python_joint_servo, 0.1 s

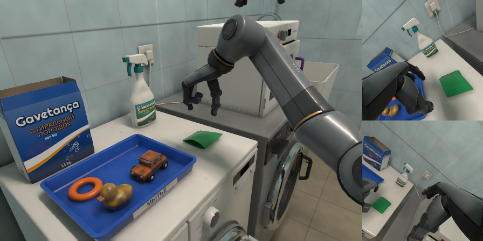R joints 99 46 -57 98 -107 98 -110, 501 35 417, 0 0 -100, 100 0 0, 96, tips 17 -13 122, 29 106 123, 6 107 125, -18 107 121. L joints 13 33 -16 122 15 -92 40, 551 249 152, 0 0 -100, -98 -18 1, 39, tips 17 -8 123, 27 -84 125, 6 -44 75, -13 -40 67. Torso joints 721. Camera 212 734 396, 59 -69 -43, -77 -63 -4
right.servo_j([1.731, 0.801, -0.992, 1.704, -1.862, 1.711, -1.928])
right.gripper.move(0.096)
right.move_thumb(0.017, -0.013, 0.122)
right.move_index(0.029, 0.106, 0.123)
right.move_middle(0.006, 0.107, 0.125)
right.move_ring(-0.018, 0.107, 0.121)
left.servo_j([0.224, 0.570, -0.280, 2.125, 0.254, -1.599, 0.705])
left.gripper.move(0.039)
left.move_thumb(0.017, -0.008, 0.123)
left.move_index(0.027, -0.084, 0.125)
left.move_middle(0.006, -0.044, 0.075)
left.move_ring(-0.013, -0.040, 0.067)
torso.move(0.721)

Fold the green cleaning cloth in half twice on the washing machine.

finish()
